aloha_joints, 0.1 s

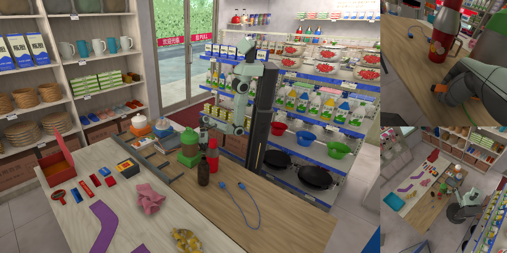R joints -19 -7 127 42 -103 -34, 314 247 30, -28 11 -95, 26 96 3, 9, tips 19 36 148, 21 77 149, 8 52 80, -13 49 72. Torso joints 576. Base. Camera 293 1626 1043, 10 -86 -49, -99 -11 -1
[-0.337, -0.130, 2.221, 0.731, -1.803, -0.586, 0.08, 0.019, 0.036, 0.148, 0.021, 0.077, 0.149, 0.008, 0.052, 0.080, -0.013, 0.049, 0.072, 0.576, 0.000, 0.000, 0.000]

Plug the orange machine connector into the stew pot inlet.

[-0.301, -0.094, 2.293, 0.768, -1.867, -0.510, 0.00, 0.022, 0.061, 0.140, 0.025, 0.054, 0.142, 0.008, 0.053, 0.078, -0.013, 0.050, 0.070, 0.576, 0.000, 0.000, 0.000]
